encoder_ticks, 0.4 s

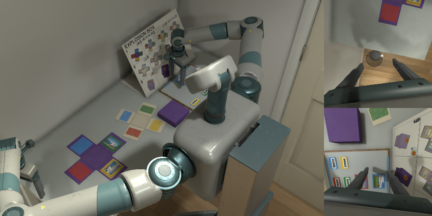R joints 89 67 -102 104 -93 77 -42, 549 -448 57, 0 1 -100, 98 -18 -1, 72. L joints 103 68 -111 103 -87 80 -36, 555 466 120, 0 0 -100, -94 -35 0, 110. Torso joints 692. Base. Camera -356 746 1431, 44 -52 -73, -77 -64 0
3058,2811,882,3229,984,2921,1566,72,3218,2818,783,3218,1055,2958,1641,110,692,0,0,2048

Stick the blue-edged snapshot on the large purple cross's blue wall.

3057,2849,862,3158,993,2895,1336,72,3217,2817,782,3217,1055,2958,1641,110,693,0,0,2048
